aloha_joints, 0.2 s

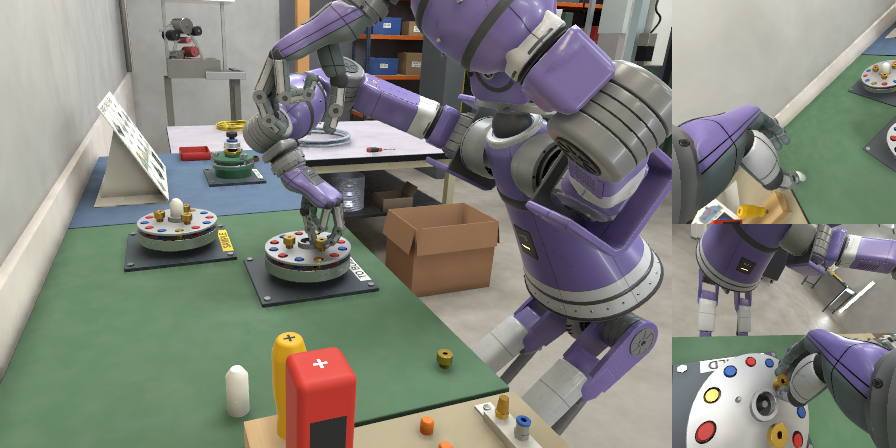R joints 149 25 -120 86 -27 75 85, 463 -42 90, 0 -1 -100, -72 69 0, 12, tips 9 34 123, 24 59 125, 6 61 125, -10 43 55. L joints 154 45 -78 85 91 -94 30, 556 203 342, 0 0 -100, -98 19 0, 44, tips 15 -17 124, 24 -77 126, 6 -76 125, -10 -40 66. Torso joints 331. Base. Camera 702 800 436, -28 -90 -34, -96 29 2
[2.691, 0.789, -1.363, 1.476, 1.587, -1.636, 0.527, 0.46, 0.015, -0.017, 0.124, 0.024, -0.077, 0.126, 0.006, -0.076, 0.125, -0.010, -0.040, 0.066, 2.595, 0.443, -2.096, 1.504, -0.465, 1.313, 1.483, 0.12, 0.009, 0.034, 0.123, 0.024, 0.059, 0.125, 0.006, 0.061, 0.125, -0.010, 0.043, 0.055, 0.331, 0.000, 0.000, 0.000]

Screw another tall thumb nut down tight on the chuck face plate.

[2.689, 0.791, -1.364, 1.478, 1.586, -1.634, 0.527, 0.46, 0.015, -0.017, 0.124, 0.024, -0.077, 0.126, 0.006, -0.076, 0.125, -0.010, -0.040, 0.066, 2.637, 0.602, -2.095, 1.723, -0.573, 0.983, 1.942, 0.00, 0.018, 0.062, 0.112, 0.022, 0.048, 0.120, 0.005, 0.047, 0.118, -0.010, 0.043, 0.056, 0.332, 0.000, 0.000, 0.000]
